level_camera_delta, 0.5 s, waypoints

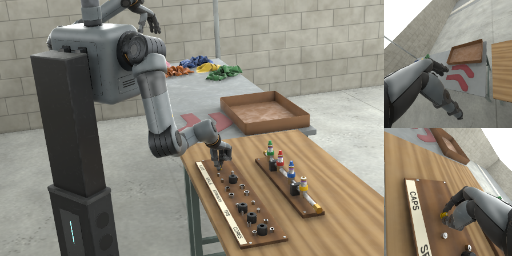R 59 815 1802, 1 100 -1, 60 0 80, 0, tips 16 35 123, 24 58 125, 6 44 70, -13 40 62. L -218 310 2186, 0 100 0, -61 0 -79, 96, tips 17 13 122, 29 -106 123, 6 -107 125, -18 -107 121. Base. Camera 841, -2 34 94, 100 7 0

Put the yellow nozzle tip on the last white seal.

R572460421500523500500t502506498i499494498m500501496r500501497 L500500500 B500500500
